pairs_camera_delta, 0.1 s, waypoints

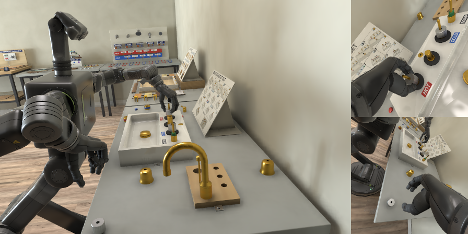R -224 150 646, 7 94 34, 30 -34 89, 42, tips 15 18 124, 24 76 125, 6 76 125, -10 40 66, -22 39 60. L -35 -36 1315, 6 94 33, -91 -9 41, 27, tips 15 -25 124, 24 -66 125, 7 -68 125, -11 -43 56, -22 -42 51. Base. Camera 519, -6 -94 -33

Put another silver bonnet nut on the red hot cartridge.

R: position x=+0 y=+0 z=+0 rotation rx=-0.1 ry=+0.0 rz=+0.0 grip=+1 thumb thumb_x=+0 thumb_y=+0 thumb_z=+0 index index_x=+0 index_y=-1 index_z=+0 middle middle_x=+0 middle_y=+0 middle_z=+0 ring ring_x=+0 ring_y=+0 ring_z=+0 little little_x=+0 little_y=+0 little_z=+0 | L: position x=+0 y=+5 z=+2 rotation rx=-0.2 ry=+0.3 rz=-0.2 grip=-15 thumb thumb_x=+2 thumb_y=-28 thumb_z=-10 index index_x=-1 index_y=+11 index_z=-3 middle middle_x=-1 middle_y=+13 middle_z=-4 ring ring_x=+0 ring_y=+0 ring_z=+0 little little_x=+1 little_y=+1 little_z=+1 | base forward=+0 left=+0 turn_left=+0.0
